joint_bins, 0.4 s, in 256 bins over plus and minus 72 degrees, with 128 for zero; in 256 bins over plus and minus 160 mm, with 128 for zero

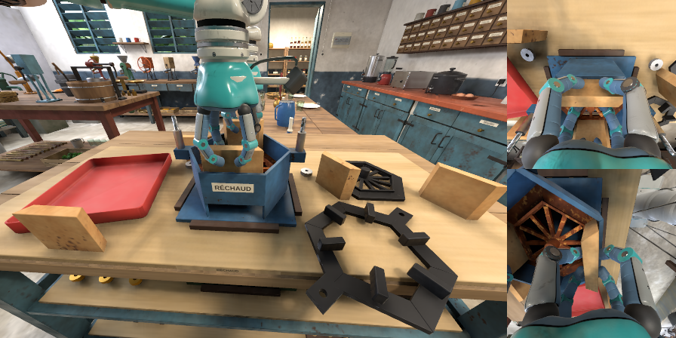R joints 92 12 -78 80 90 -85 -51, 402 68 149, 0 0 -100, -73 68 0, 30, tips 0 -23 122, 20 0 121, 0 21 121, -21 0 121. L joints 86 22 -73 58 -93 89 10, 554 71 148, 0 1 -100, 74 -67 -1, 33, tips 0 24 123, 23 0 122, 0 -22 122, -22 0 122. Torso joints 506. Base. Head 6 32. Camera 166 9 272, 85 8 -52, 10 -100 0

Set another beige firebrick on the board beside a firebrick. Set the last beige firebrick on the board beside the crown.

128 128 128 128 128 128 128 23 128 140 121 113 128 117 128 113 117 143 128 117 128 128 128 128 128 128 128 23 128 122 125 119 128 124 128 137 124 137 128 124 128 128 128 128 128 128
